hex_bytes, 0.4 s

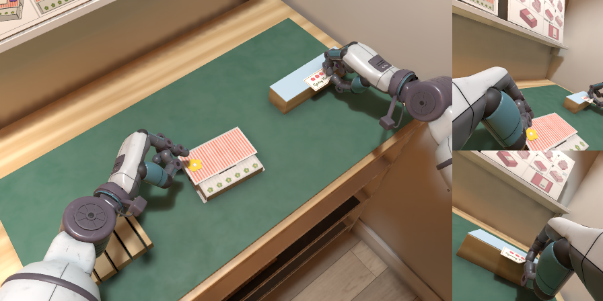R 236 720 672, -41 79 46, -46 -61 65, 0, tips 24 48 133, 28 66 136, 9 54 87. L -108 687 431, 67 62 41, 30 27 -91, 0, tips 30 -54 100, 26 -59 153, 9 -54 93. Base. Camera 1579, -2 84 54, 100 2 0

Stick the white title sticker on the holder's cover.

7FB8267C7800800800FFF8008008008008008008018027C2800800800800800800FFF800800800800800800800800800800800800
